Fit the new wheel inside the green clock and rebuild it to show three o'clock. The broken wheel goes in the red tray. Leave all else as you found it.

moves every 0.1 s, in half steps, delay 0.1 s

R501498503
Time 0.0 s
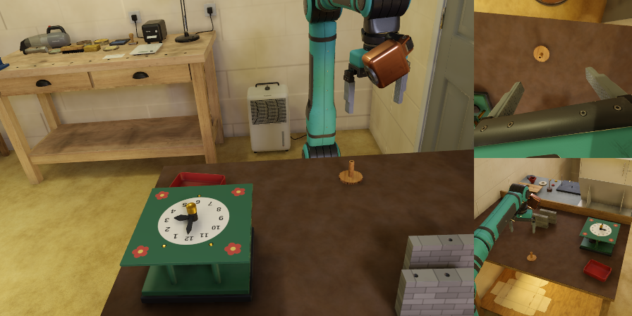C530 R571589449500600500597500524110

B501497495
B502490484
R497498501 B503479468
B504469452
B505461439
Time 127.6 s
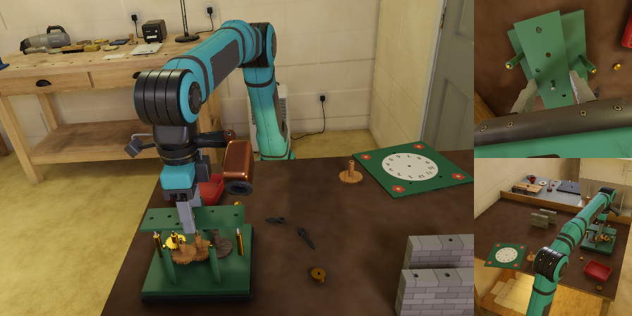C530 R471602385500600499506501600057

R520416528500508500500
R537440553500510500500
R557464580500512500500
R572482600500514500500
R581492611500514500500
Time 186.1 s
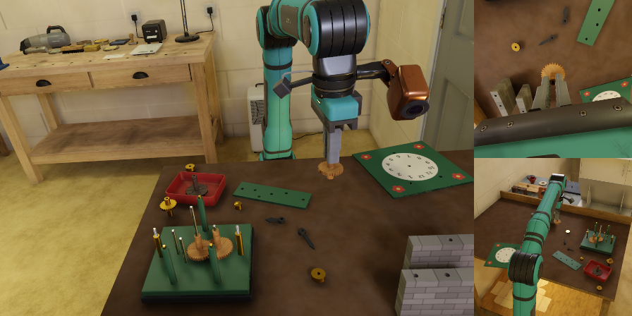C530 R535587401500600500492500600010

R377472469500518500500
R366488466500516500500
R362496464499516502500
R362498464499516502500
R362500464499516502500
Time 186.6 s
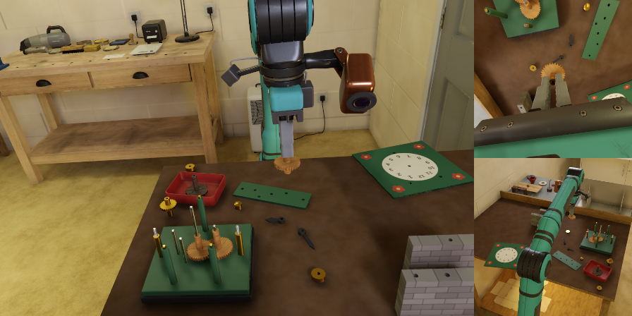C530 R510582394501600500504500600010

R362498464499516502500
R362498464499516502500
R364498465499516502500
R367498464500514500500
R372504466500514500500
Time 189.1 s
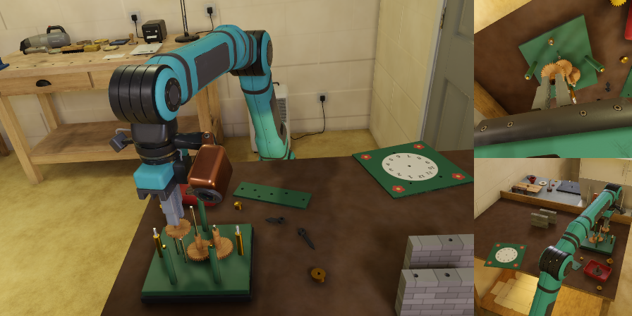C530 R465602381500600500523500597010

R502510501
R502508501
hold
R501502503
hold
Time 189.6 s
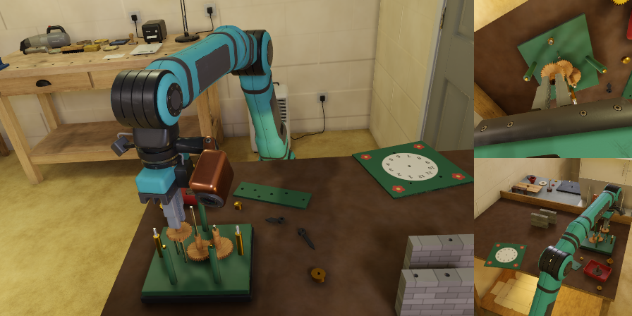C530 R465604381500600500523500597010

hold
hold
R501520503
R501542503
R501562503
R501566503
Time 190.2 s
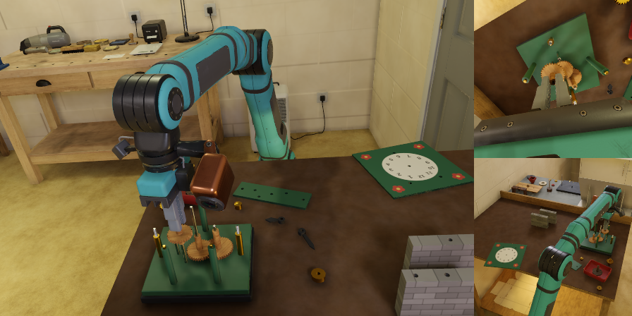C530 R465608381500600500523500597010

R501556503
R501540503
hold
R501508503500500500513
hold
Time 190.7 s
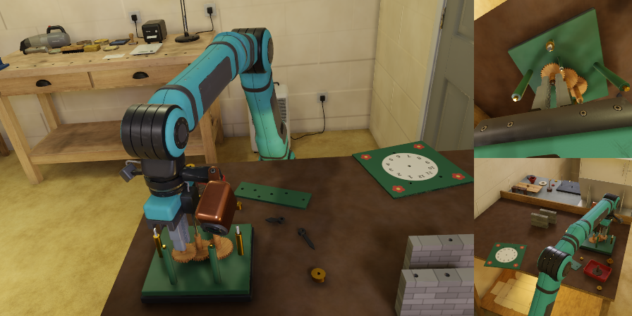C530 R465618381500600500523500597010

hold
hold
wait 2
R502468501500502500503
R501442504
R495424521500504500500
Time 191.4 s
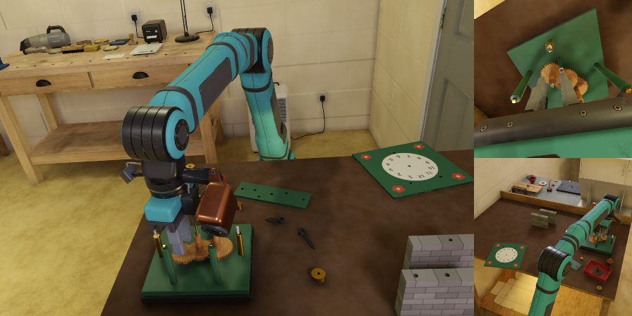C530 R465617381500600500524500597026

R485428546500506500500
R474450578500508500500
R463470604500510500500
R457486623500510500500
R456494631500510500500
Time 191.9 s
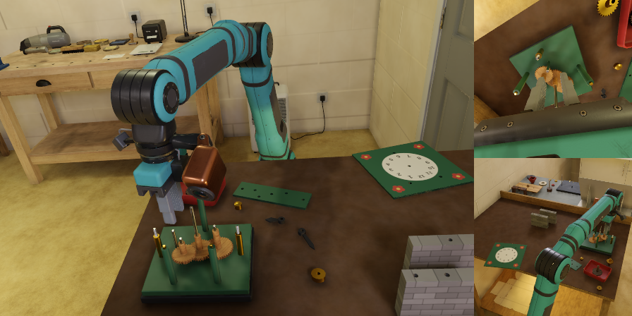C530 R461606394500600500528500596026

R456500633500510500500
R456506631500510500500
R458528619499512502500
R466552602502512501500
R478570571502512501500
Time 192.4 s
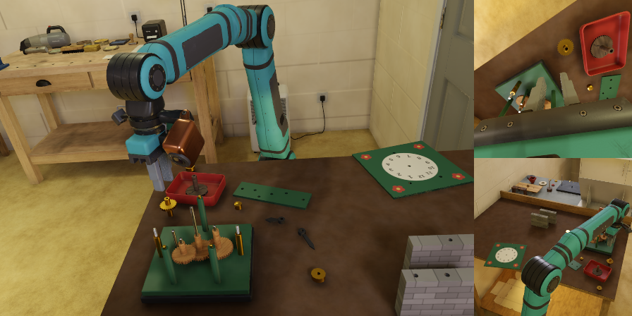C530 R451608420500600499536500593026

R489572540
R496552518
R499528508499502502500
hold
R501498503
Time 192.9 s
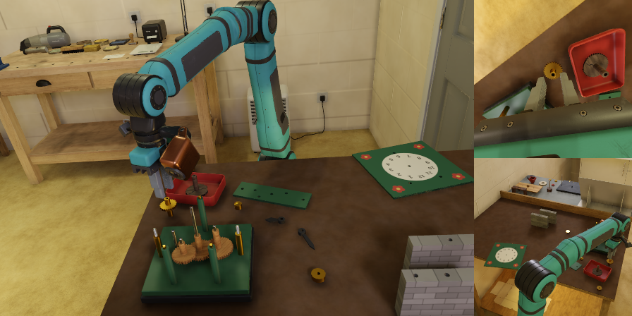C530 R449620427500600500540500592026

hold
hold
hold
R502512501
R502526501
R502534501
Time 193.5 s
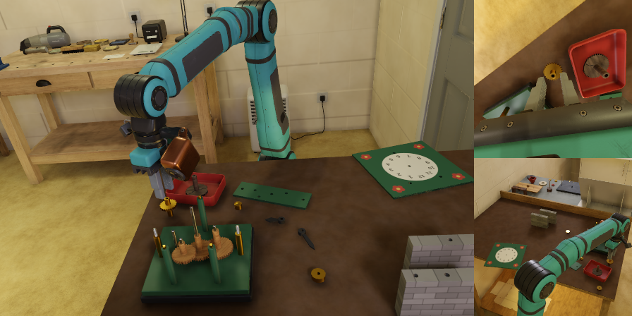C530 R449621427500600500540500592026

R501530503
R501520503
hold
hold
R502498501500500500474
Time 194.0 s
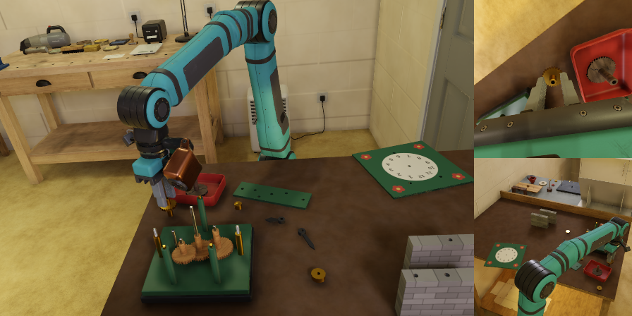C530 R449626427500600500540500592026

hold
hold
hold
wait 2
R502466501500498500500
R503432497500496500500
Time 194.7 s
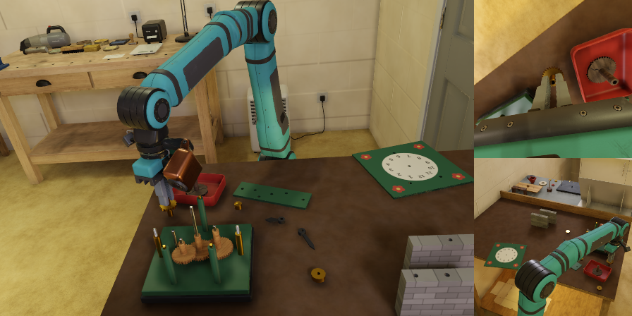C530 R449626427500600500540500592011

R506394487500494500500
R511376472500492500500
R517376449500490500500
R523386425500488500500
R531410401500488500500
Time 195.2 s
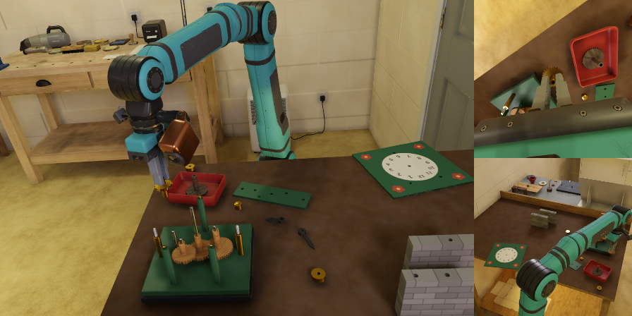C530 R450605421500600500535500594011

R537434384500488500500
R541460372500488500500
R541480370500490500500
R538508386500490500500
R530532409498492499500
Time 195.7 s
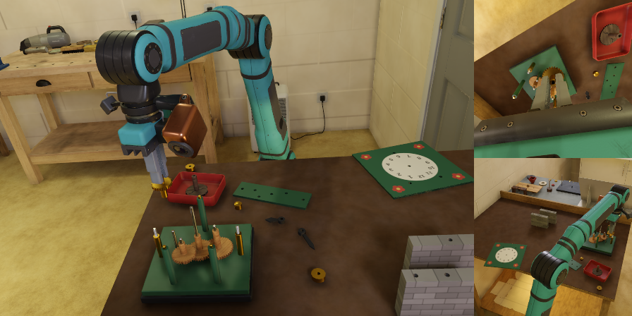C530 R457594397500600501527500596011

R519544443498494499500
R509542473498496499500
R504528493
hold
hold
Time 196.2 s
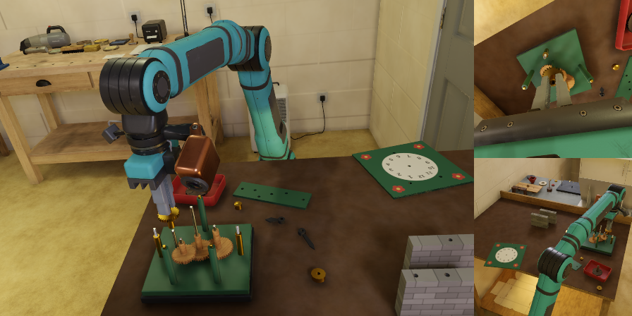C530 R460602387500600500524500597011

hold
hold
R502500501
R502504501
R502508501
R501510503
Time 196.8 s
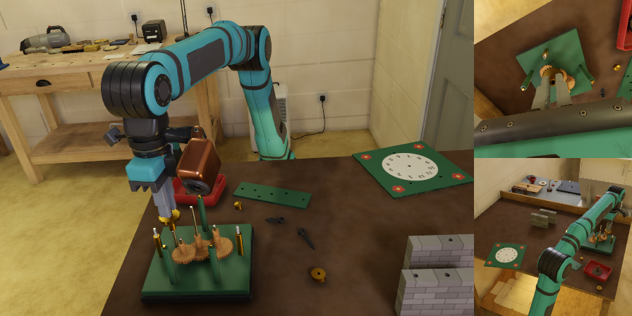C530 R461603387500600500524500597011

R501506503
hold
hold
hold
R501520503
R501542503
